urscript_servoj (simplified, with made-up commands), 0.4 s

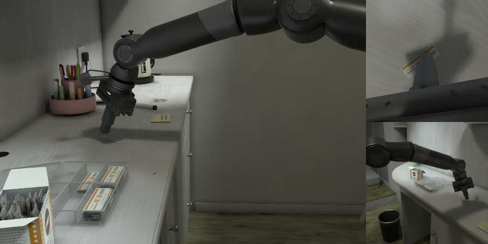R joints -18 71 20 39 -23 48 -57, 862 370 33, 38 17 -91, 93 -4 38, 0. Camera -20 871 332, 72 -63 -28, -66 -75 -1
servoj([-0.3190, 1.2404, 0.3436, 0.6720, -0.4038, 0.8406, -0.9945])
rq_move(255)

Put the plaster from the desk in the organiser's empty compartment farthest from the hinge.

servoj([-0.3205, 1.2644, 0.3381, 0.6769, -0.4051, 0.8144, -0.9895])
